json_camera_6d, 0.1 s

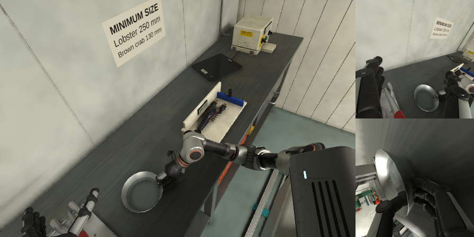R -75 293 881, -60 72 35, 69 24 68, 0, tips 0 -9 144, 23 3 145, 0 8 146, -23 3 145. L -276 214 483, -27 -53 80, 93 -36 7, 126, tips 0 76 145, 23 -74 147, 0 -74 147, -23 -74 147. Base. Camera 864, -9 -68 -73
{"right": {"position": [-0.075, 0.293, 0.881], "rotation": [-0.407, -0.647, 0.645, 0.692, 0.243, 0.680], "gripper": 0.000, "thumb": [0.000, -0.009, 0.144], "index": [0.023, 0.003, 0.145], "middle": [0.000, 0.008, 0.146], "ring": [-0.023, 0.003, 0.145]}, "left": {"position": [-0.276, 0.214, 0.483], "rotation": [-0.252, -0.766, -0.591, 0.930, -0.361, 0.072], "gripper": 0.126, "thumb": [0.000, 0.076, 0.145], "index": [0.023, -0.074, 0.147], "middle": [0.000, -0.074, 0.147], "ring": [-0.023, -0.074, 0.147]}, "base": [0.000, 0.000, 0.000]}

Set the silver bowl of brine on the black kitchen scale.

{"right": {"position": [-0.075, 0.292, 0.879], "rotation": [-0.406, -0.648, 0.644, 0.688, 0.247, 0.682], "gripper": 0.000, "thumb": [0.000, 0.016, 0.128], "index": [0.023, -0.007, 0.139], "middle": [0.000, -0.008, 0.139], "ring": [-0.023, -0.007, 0.139]}, "left": {"position": [-0.276, 0.214, 0.483], "rotation": [-0.252, -0.766, -0.591, 0.930, -0.361, 0.072], "gripper": 0.126, "thumb": [0.000, 0.076, 0.145], "index": [0.023, -0.074, 0.147], "middle": [0.000, -0.074, 0.147], "ring": [-0.023, -0.074, 0.147]}, "base": [0.000, 0.000, 0.000]}
